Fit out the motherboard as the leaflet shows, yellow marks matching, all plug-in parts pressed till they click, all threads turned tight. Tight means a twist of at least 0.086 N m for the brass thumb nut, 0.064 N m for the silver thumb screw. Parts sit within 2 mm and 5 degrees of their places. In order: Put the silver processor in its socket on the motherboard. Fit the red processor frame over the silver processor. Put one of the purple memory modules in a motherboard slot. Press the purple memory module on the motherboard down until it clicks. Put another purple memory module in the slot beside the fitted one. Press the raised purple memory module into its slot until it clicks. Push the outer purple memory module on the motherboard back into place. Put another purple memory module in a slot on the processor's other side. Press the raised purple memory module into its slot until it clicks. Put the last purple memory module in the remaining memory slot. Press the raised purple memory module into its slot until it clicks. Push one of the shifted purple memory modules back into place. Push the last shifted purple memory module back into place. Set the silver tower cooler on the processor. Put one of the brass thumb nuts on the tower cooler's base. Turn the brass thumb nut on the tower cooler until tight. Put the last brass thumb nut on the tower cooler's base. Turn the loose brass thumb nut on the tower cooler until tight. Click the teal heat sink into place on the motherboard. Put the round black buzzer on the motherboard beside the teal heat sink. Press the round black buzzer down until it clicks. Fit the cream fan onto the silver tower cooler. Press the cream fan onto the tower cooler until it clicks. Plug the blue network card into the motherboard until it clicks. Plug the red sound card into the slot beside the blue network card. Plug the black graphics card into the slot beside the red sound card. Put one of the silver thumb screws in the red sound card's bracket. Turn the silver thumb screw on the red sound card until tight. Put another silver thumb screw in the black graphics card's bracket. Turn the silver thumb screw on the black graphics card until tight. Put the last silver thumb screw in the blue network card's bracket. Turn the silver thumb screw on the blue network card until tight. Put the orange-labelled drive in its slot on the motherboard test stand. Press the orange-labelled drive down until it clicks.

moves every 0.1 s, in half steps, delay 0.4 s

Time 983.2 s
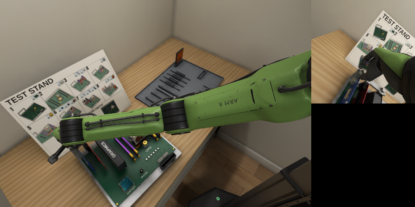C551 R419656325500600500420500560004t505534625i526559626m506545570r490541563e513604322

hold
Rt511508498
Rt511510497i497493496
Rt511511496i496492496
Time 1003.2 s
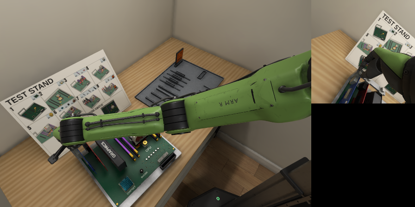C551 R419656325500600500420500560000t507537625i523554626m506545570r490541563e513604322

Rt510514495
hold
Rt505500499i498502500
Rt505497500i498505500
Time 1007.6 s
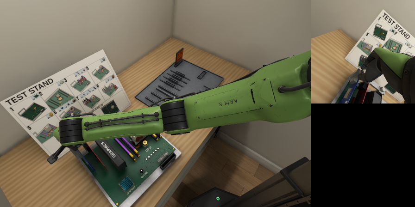C551 R419656326500600500420500561006t515532625i515562626m506544574r490540566e512604322

Rt501514495i502488495r500500497
Ri502489496m500500497r500500497
Rm500500497r500500497
Rm500500497r500500497
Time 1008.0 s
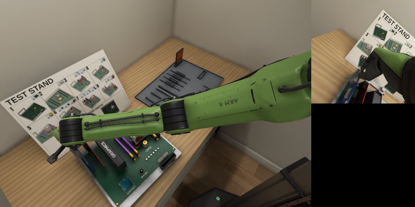C551 R419656326500600500420500561003t515534625i516559626m506544574r490540566e512604322

Rm500500497r500500497
hold
Rm500500497r500501497
hold
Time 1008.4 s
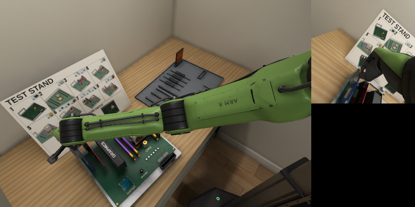C551 R419656326500600500420500561001t515535624i516558625m506544571r490540562e512604322

hold
Rm500500497r500501498
hold
hold
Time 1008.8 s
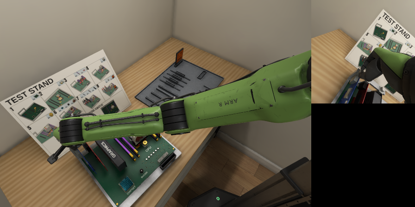C551 R419656326500600500420500561001t515535624i516558625m507544567r490541558e512604322

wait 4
Rt501509497i501491497m500500501r500500501
Rt500498500i500502500m500500502r500499502
Rt499495500i501505500m500500503
Rt496497500i504504500r500499502
Rt492500500i508500500m500500502r500500502
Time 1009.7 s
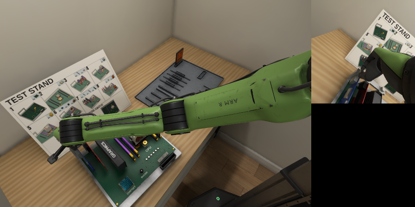C551 R419656326500600500420500561001t515535624i516558625m507544563r490542556e512604322

Rt490504500i510496500m500500502r500500502
Rt491506500i508495500r500500502
Rt498507499i502493499m500500502
Rt505510499i496490498
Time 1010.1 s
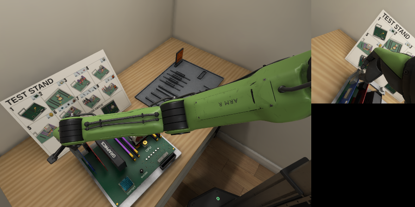C551 R419656326500600500420500560007t513531624i519562625m507544566r490541558e512604322

Rt510512498i494488496r500500501
Rt511508500i495492498
Rt510506499m500500501
Rt510506499
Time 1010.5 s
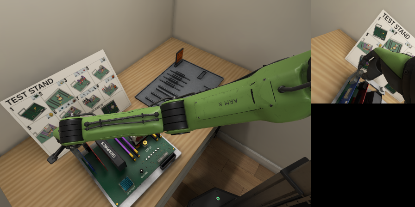C551 R419656326500600500420500561000t504537624i527555625m507544569r490541560e512604322

Rt510506498i497493497
Rt511507498i497493496
Ri497492496r500500501
Rt512508497
Ri498491496
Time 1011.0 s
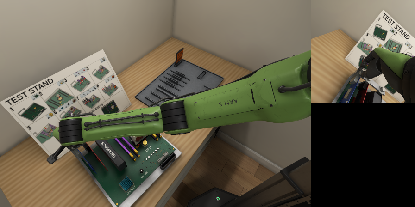C551 R419656325500600500420500560000t507540624i523554626m507544570r490541561e512604322

hold
Rt506496501i498503500
Rt506494501i500505500
Rt504494501i500506500
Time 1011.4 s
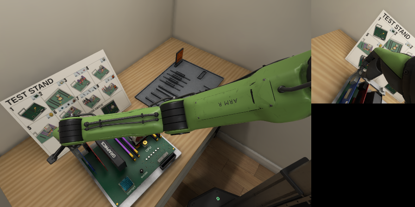C551 R419656325500600500420500560000t507540623i520555625m507544570r490541562e512604322

Rt500497500i502503500
Rt495500500i505500500
Rt493503500i508497500
Rt492505500i507495500
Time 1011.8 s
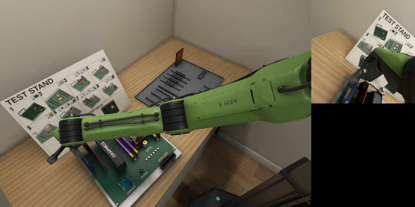C551 R419656325500600500420500560003t510534624i519559625m507544570r490541562e512604322

Rt497506500i503494500
Rt503508500i498492499
Rt509511499i495489497
Rt510511498i494489496
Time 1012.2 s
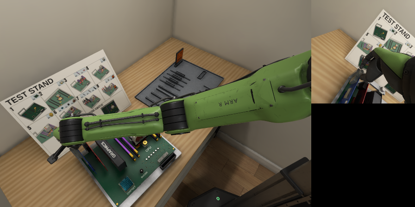C551 R419656326501600500420500561005t507532624i524561625m507544570r490541562e512604322

Rt511507499i496493498
hold
Rt510506498
Rt510506498i497493497
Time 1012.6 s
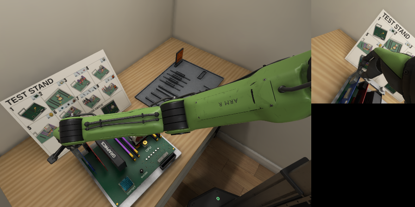C551 R419656326500600500420500561000t505539625i526553625m507544570r490541562e512604322

Rt510507498i497493496
hold
Ri498493497
Rt512508498
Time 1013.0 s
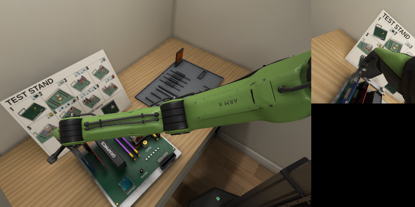C551 R419656325500600500420500560000t507540624i524554626m507544570r490541562e512604322

Ri498492497
Rt507506498i498494497
Rt504498500i500501499
Rt502493501i502506500
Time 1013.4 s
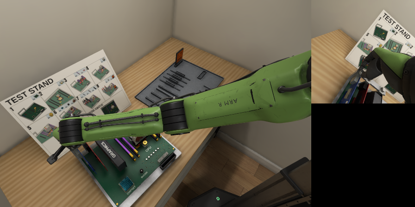C551 R419656325500600500420500560000t506540624i522554625m507544570r490541562e512604322

Rt502493501i501506501
Rt503495501i499505501
Rt505497500i496503500
Rt506498500i495502500
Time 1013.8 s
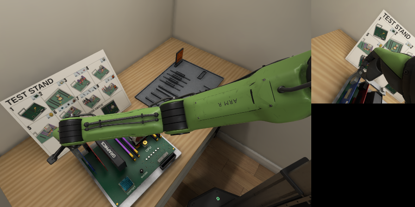C551 R419657325501600500420500560000t507537623i521557625m507544570r490541562e512604322

Rt499500500i501500500
Rt499500500i500500501m500500502r500500502
Rt502500500i497500500m500499504r500499504
Ri496500500
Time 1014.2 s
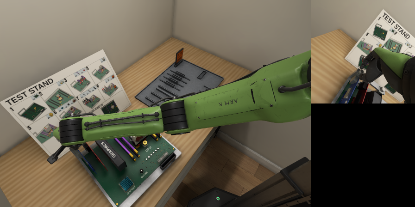C551 R419656326500600500420500561007t511531625i520562626m507544570r490541562e512604322

R500496500i497500499
R500484500e500484500
R500466500e500466500
R500454498e500456500
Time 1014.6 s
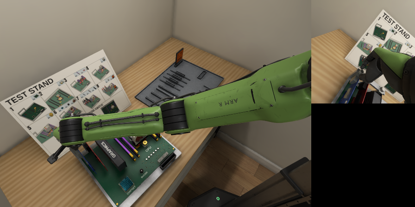C551 R419656326500600500420500561008t513531624i517563626m507543573r490540565e512604322

R502450498e500456502
R502454500e500458502
R500464502e500458500
R500482500e500474498
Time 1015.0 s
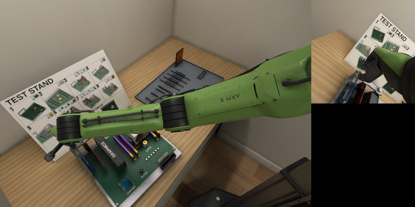C551 R419651326500600500420500561008t515530624i515563625m507543574r490540566e512600322

hold
hold
R500500500
hold
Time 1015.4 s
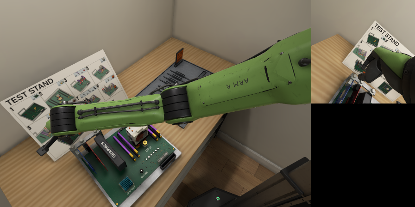C551 R419643326500600500420500561008t515530624i515563625m507543574r490540566e512591322

hold
B496500506
B487500519
R502498498 B476499535
B467499549
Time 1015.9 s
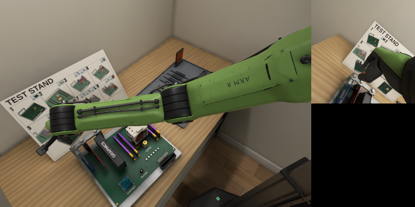C551 R419643326500600500420500561008t515530624i515563625m507543574r490540566e512590322

R506494498 B459498558
B454497566
R500498498 B452497571
R500500498500500500500 B452497569
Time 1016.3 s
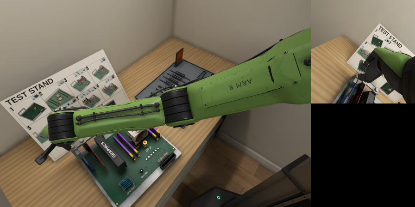C551 R420643317501600500417501556008t515530624i515563625m507543574r490540566e514590319

B455497565
B461498558
R498500500 B469499546
R496502502 B479499531
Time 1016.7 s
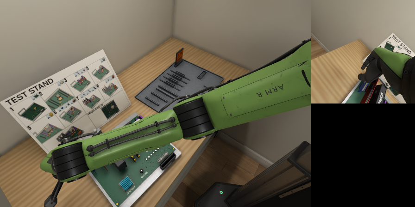C551 R430642291501600500408501539008t515530624i515563625m507543574r490540566e521590311

B489500517
R496504500 B493500506
B485500506
B471499512
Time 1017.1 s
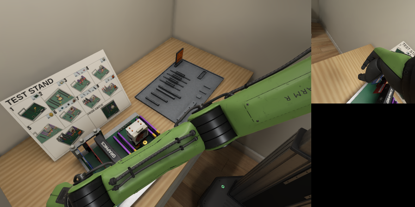C551 R443642271500600500403500523008t515530624i515563625m507543574r490540566e529590305

B458499517
B448499518
B441499520
R500500500 B437499523
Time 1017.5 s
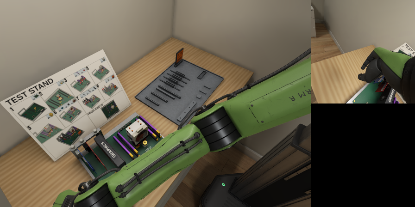C551 R446643268501600500402501519008t515530624i515563625m507543574r490540566e532590306

B438498524
B443499523
B449499519
R498500500 B460499514
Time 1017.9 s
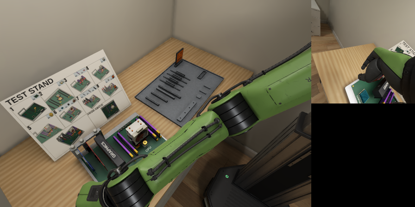C551 R462642274500600500401500514008t515530624i515563625m507543574r490540566e545590317

B473499510
B487500504
hold
hold
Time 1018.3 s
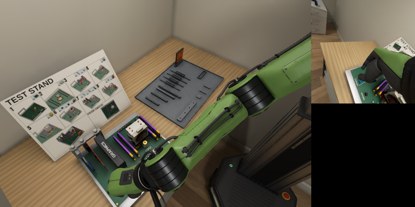C551 R478642282500600500400500507008t515530624i515563625m507543574r490540566e558590330

hold
hold
hold
hold
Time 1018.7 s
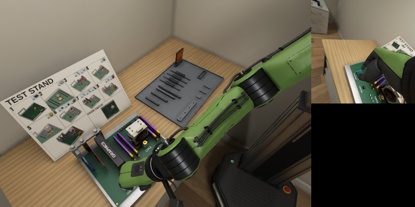C551 R483642286500600500400500506008t515530624i515563625m507543574r490540566e562590335

hold
hold
Rt500497501i500505502m499500503
Rt500486502i500512502m499501515
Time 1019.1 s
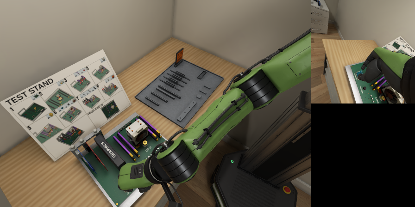C551 R483642285500600500400500505008t515530624i515563625m507543574r490540566e562590334

Rt500471501i502528501m498518538
Rt500466499i505528500m498551546
Rt501475497i506523498m500555533
R500500500t501484497i506513498m502538511
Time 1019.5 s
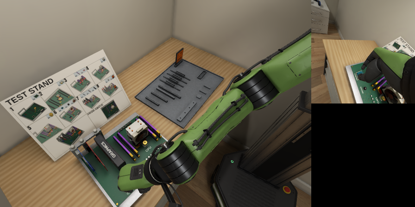C551 R483643284500600500400500505008t515530624i515563625m507543574r490540566e562590334

Rt500493498i504510497m502518500
Rm501509499
hold
R500500504t500503501i500499500m500497500
